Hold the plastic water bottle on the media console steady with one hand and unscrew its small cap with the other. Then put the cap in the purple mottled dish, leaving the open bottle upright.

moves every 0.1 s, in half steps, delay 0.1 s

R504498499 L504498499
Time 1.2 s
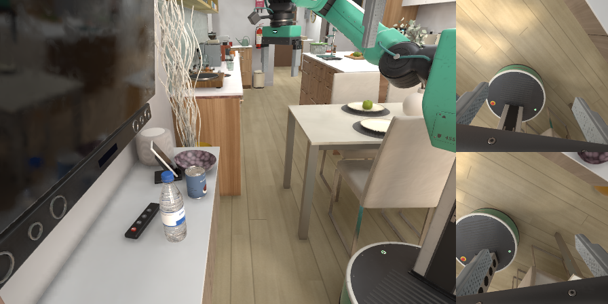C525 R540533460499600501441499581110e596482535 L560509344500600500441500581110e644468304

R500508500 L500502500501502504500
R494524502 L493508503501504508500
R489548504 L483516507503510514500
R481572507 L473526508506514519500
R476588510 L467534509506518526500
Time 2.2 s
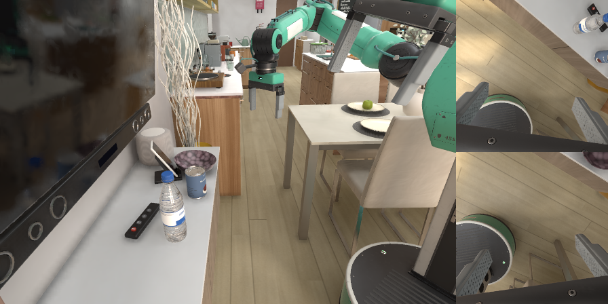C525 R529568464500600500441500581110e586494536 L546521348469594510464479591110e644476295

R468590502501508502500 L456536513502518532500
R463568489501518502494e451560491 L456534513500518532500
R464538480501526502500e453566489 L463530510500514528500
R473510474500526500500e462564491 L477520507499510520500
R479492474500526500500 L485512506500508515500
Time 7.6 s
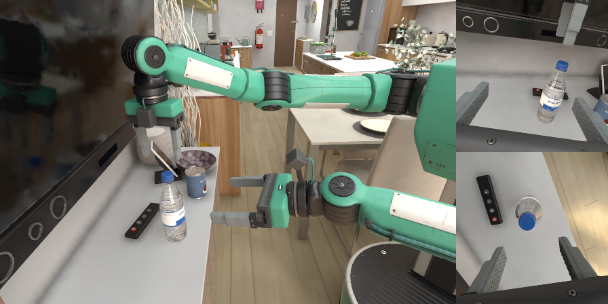C525 R460566391500600500596500472069e532542441 L496579362406517530531500595110e625565294

Re506508478 L503530501e494534502
Re508508477 L503530501e496532501
Re509508475 L502528499e496530501
Re511506472 L504524499e496528501
R504498500e510504477 L504518499e498522501
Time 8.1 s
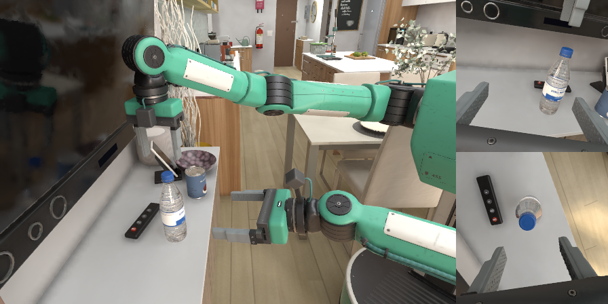C525 R460567391500600500596500472069e533544437 L496587362406517531531500595110e625574294

Re508502482 L502512499e496516501
L503506501
hold
hold
hold
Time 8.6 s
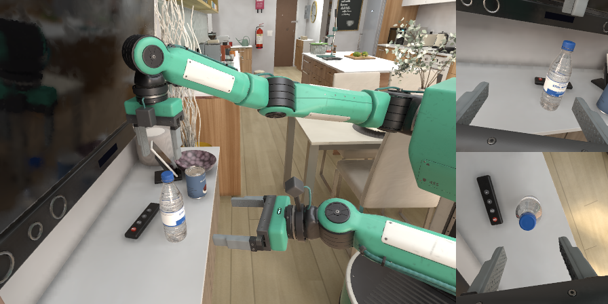C525 R460566391500600500596500472069e535545435 L496591362406517531531500595110e625578294

hold
hold
R505514507500500500495 L502498499
R505530513500500500486
R504546522
R506552521498500501495
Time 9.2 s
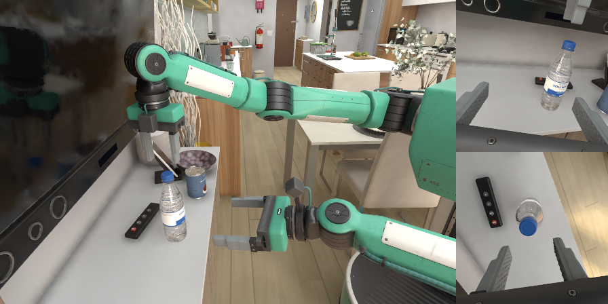C525 R460571393500600500596500472055e533548438 L496591362406517530531500595110e625578294

R505548517
R504538509500500500496
R505528502
R504524500
R504514500
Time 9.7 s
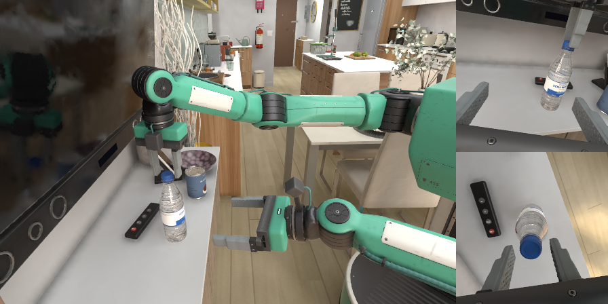C525 R461582396500600500596500472046e531558446 L496591362406517530531500595110e625578294

hold
hold
R502496499500500500472
hold
hold
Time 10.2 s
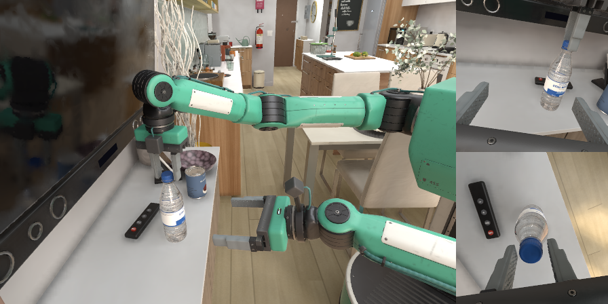C525 R461583396500600500596500472030e531559447 L496591362406517531531500595110e625578294

hold
R504496500
R504486500
R504476500
R506466498
R506464500
R504470500
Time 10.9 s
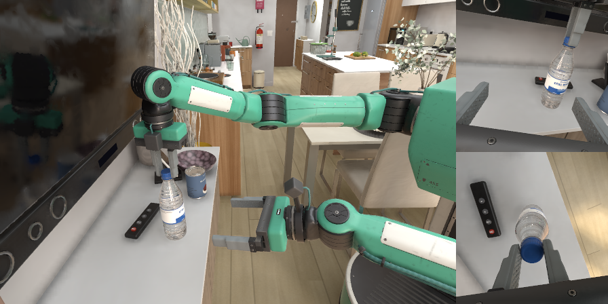C525 R461581396501600500596499472029e531558446 L495591362406517531531500595110e625578294

hold
hold
hold
hold
R510492487
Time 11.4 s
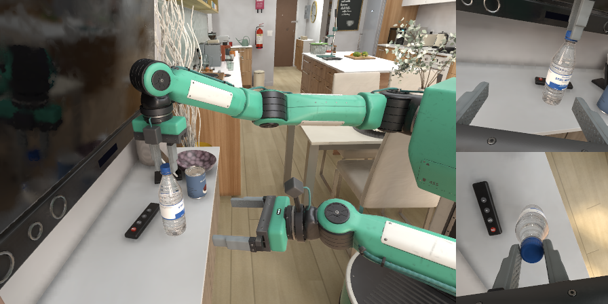C525 R461578396501600500596500472029e531556445 L495591362406517530531500595110e625578294

R516492470
R526494447
R532494434
R537494421
R538492416
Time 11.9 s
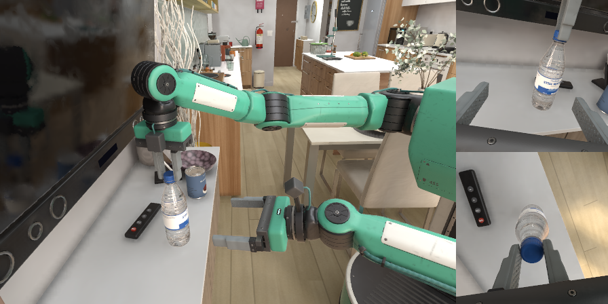C525 R465578385501600500596500472029e532556439 L495591362406517530531500595110e625578294

R535494426e515488447
R529496443
R518504469
R510514487
R504522500
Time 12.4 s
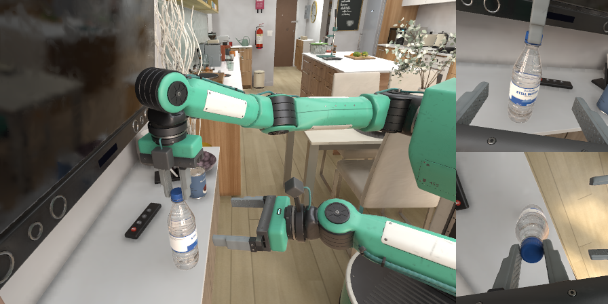C525 R471579369501600500596499472029e534555429 L496591362406517531531500595110e625578294

R504520500
R504510500
hold
hold
hold
L493506503e491514514
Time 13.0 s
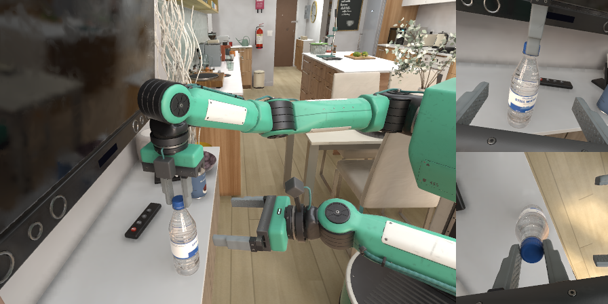C525 R471583370501600500596500472029e534559430 L496591362406517530531500595110e625578294

L479516506500500500494e485528527
L462528508e478540543
L450536509498500501495e472544559
L442544512e466542572
L441544513500498500496e463530579
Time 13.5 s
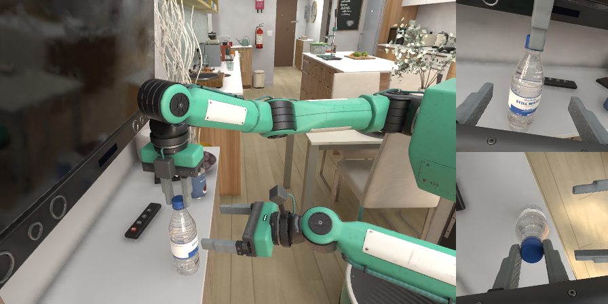C525 R471583370501600500596499472029e534559430 L488597364406518531531500595099e621585302

L442540512e465516580
L449532512501500502489
L458524512
L463516510500498500491
L471510509
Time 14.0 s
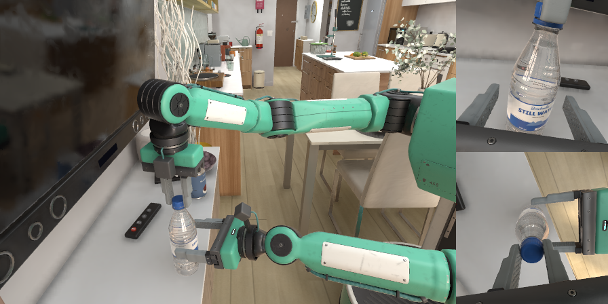C525 R471583370501600500596499472029e534559430 L473607367406517531531500595084e612587320

L477504507
L489500504
hold
L506498500500500500500
L506496500500500500476
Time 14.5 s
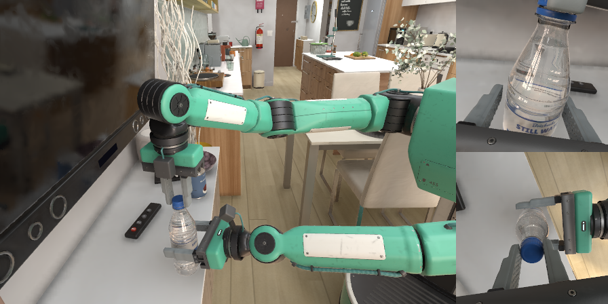C525 R471583370501600500596499472029e534559430 L467609369406518530530500595075e608580332

hold
hold
hold
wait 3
L508498499
L510498498
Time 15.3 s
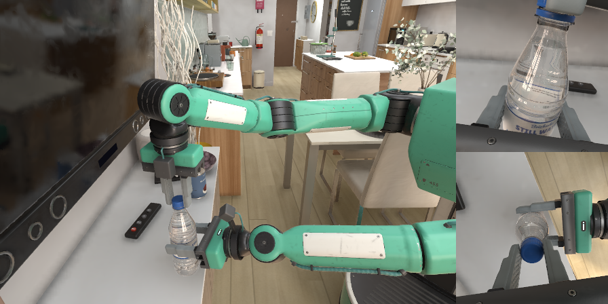C525 R471583369501600500596499472029e534559430 L467609369406518530531500595057e608580332

hold
hold
L508498499
hold
R501496502501498502500
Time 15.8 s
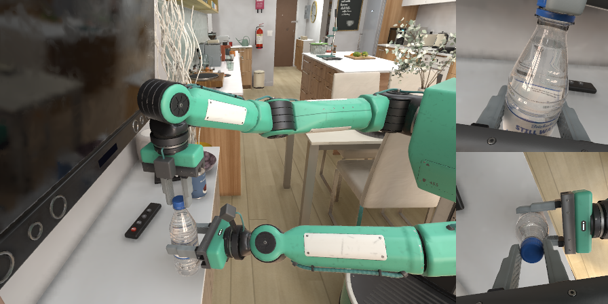C525 R471583369501600500596499472029e534559430 L467609369406518530530500595057e608580331

R501496502501484502500
R501496502501468502500
R501496502501446502500
R501496502500428500500
R501496502500408500500
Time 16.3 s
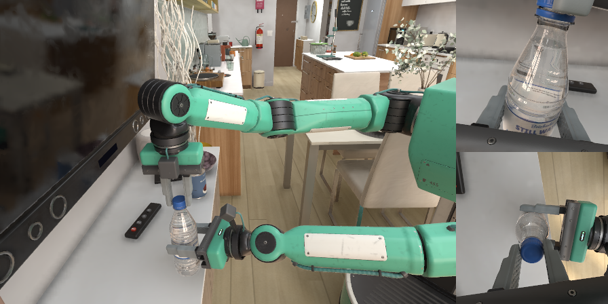C525 R471583369501600500600499500029e534559430 L467609369406518530530500595057e608581331

R501496502500394500500e502490499
R503496501500388500500
R501496502502388499500
R503496501502388499500
R503496501501388497500
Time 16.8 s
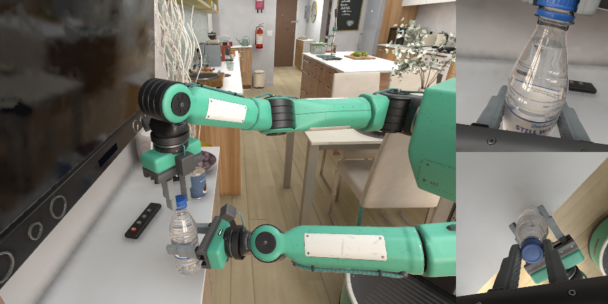C525 R471583369500600500558500582029e534557431 L467609369406518530530500595057e608580331

R503496503501386497500e503488492
R503496503502386499500
R503496503504388499500
R501496502504388499500
R501496504504388499500
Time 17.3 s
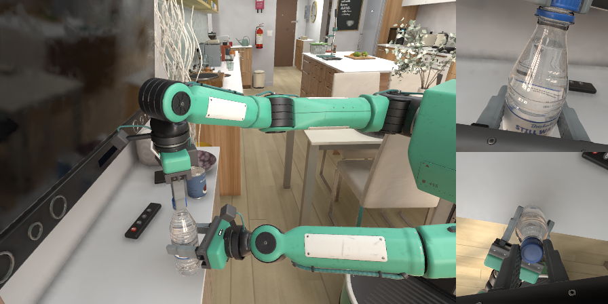C525 R471583369500600499461501592029e534556432 L467609369406518530530499595057e608581330

R501496504504388499500e504488490
R503496503504388499500
R503496503504388500500
R501496504504388500500
R501496504504388500500
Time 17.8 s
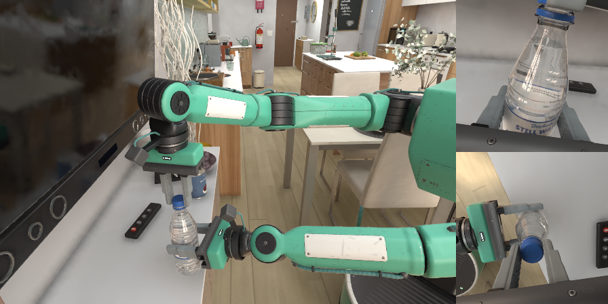C525 R471583369501600499401501515029e534555432 L467609369406518530530500595057e608581331

R501496504504388500500e505492491
R501496504503388501500
R501494504503390501500
R501494504504388500500
R501494504504386500500e504492490
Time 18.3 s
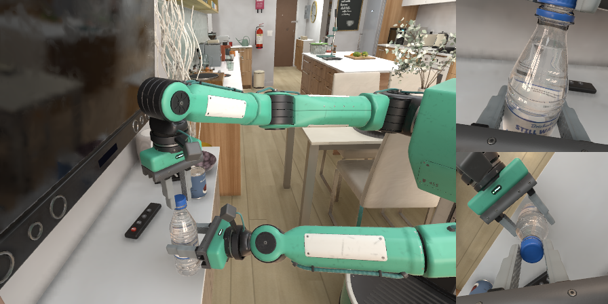C525 R471583369501600499435500424029e534554432 L467609369406518530530500595057e608581331

R501494502503392501500
R501494504503412501500
R501496504503436501500
R503494501502464499500
R503490501
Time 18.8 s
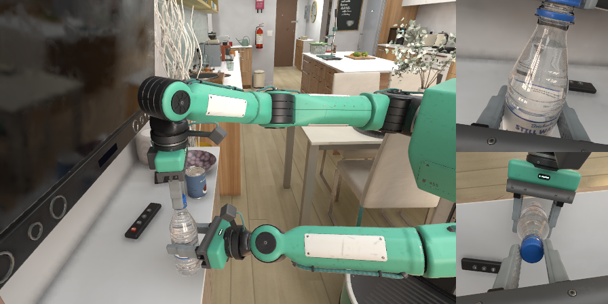C525 R471582369500600500507500400029e534553432 L467609369406518530530500595057e608581331

R502484499
R503484501
R503488501
L506498500498500501500
hold
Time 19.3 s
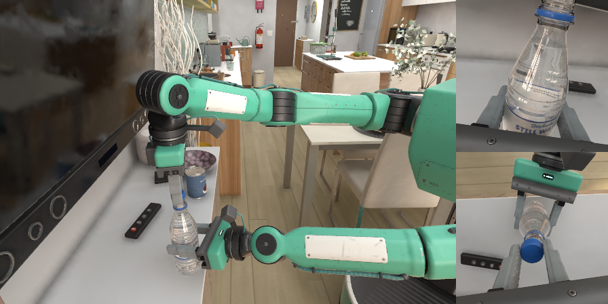C525 R471580370501600501509501400029e534551431 L467609369406517530531500595057e608581330

hold
R503484503
R504470509500508500500e504480500
R502466533499528503500e495484526
R501472562499550503500e488500552
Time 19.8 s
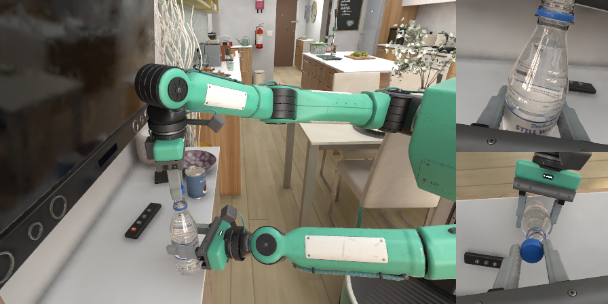C525 R471576371501600500505500400029e535549431 L467609368406517530531500595057e608581330

R497486589500572500500e487514572
R496492605500586500500e489504591
R497498613500592500500e496502605 L505498502
R497496613501594502500e504494602
R495498612500594500500e506496590
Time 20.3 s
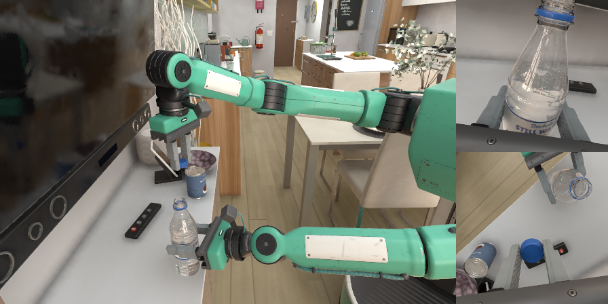C525 R470574396500600500439500421029e532550454 L467609368406517530531500595057e608581330

R497498611500594500500e511504588
R497504613500594500500e511514582
R497506611501592502500e513516577
R496508609501590502500e515514571
R496512609501590502500e519516570
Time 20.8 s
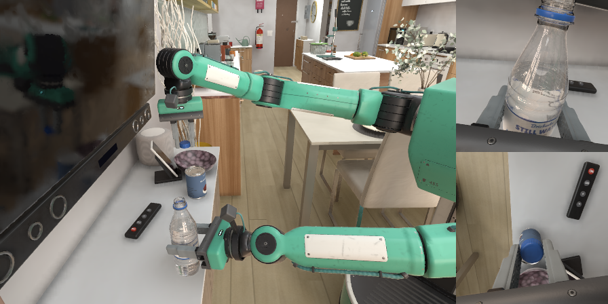C525 R469575426500600500400500494029e535551478 L467609369406517530531500595057e608581331

R496516609500590500500e522518567
R496520609500590500500e526520565
R496522609501588502500e526522561
R497524607501586502500e527520556
R497530602500580500500e527518552
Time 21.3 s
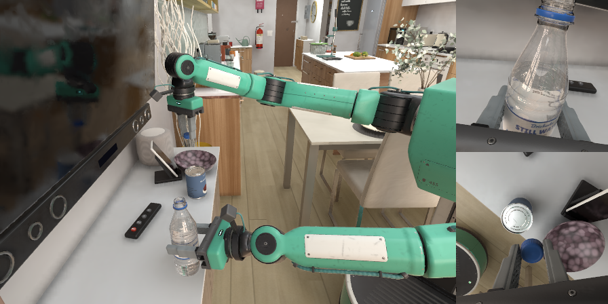C525 R468581455500600500427500569029e541556498 L467609369406517530531500595057e608581331

R497536600500574500500e528514549
R496548592501562502500
R498556582501550502500
R499564569500534500500
R499564558500522500500
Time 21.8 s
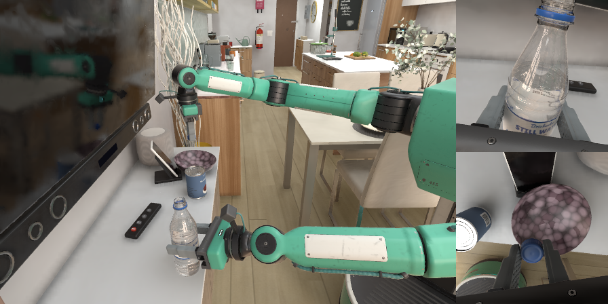C525 R467593479500600500477500597029e549560511 L467609369406517530531500595057e608581331

R501554540500512500500
R501538525
R503520512
hold
hold
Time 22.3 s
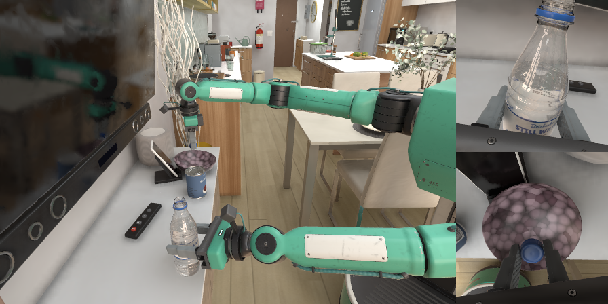C525 R466604488501600500485500599029e552564516 L467609369406517530531500595057e608581330

hold
R501512497
R499530498
R500552500
R500566500
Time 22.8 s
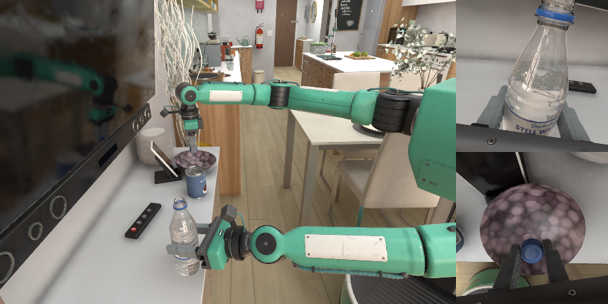C525 R466609487501600500485500599029e552564516 L467609369406517530531500595057e608581331

R500568500
R502560499
R504546499
R502532499
R502524499
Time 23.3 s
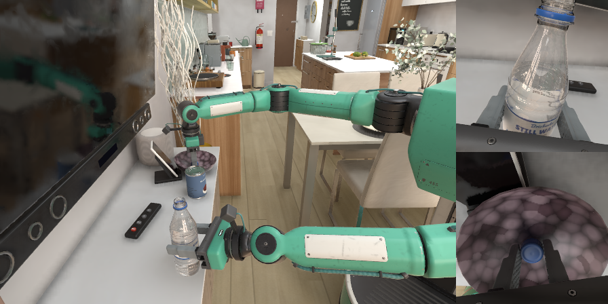C525 R466625487501600500485500599029e553568517 L467609369406517530531500595057e608581330

R502520499
R504512500
hold
hold
hold
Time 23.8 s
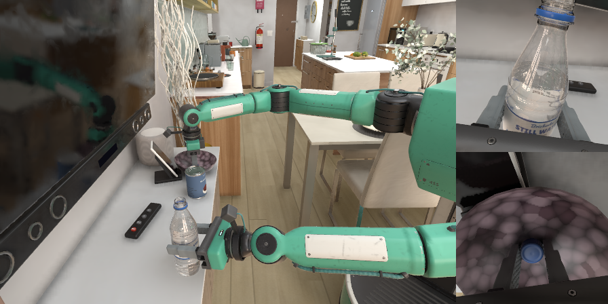C525 R466627487500600500485500599029e553569517 L467609369406517530531500595057e608581331

R500504500500500500513
R500500500500500500515
hold
R502496499
R502482499
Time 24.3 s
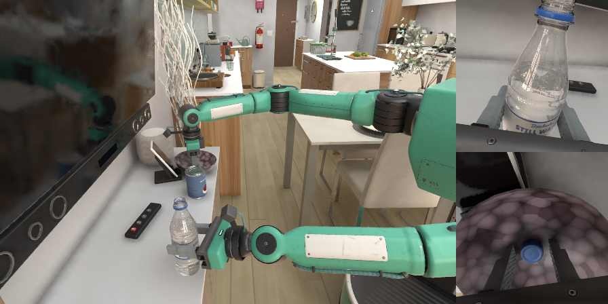C525 R466627488500600500485500599043e553569517 L467609369406517530531500595057e608581331

R501462497e494488496
R503434497e493484492
R503414492e490484491
R503410475e486484482
R504412455500498500503e480482471
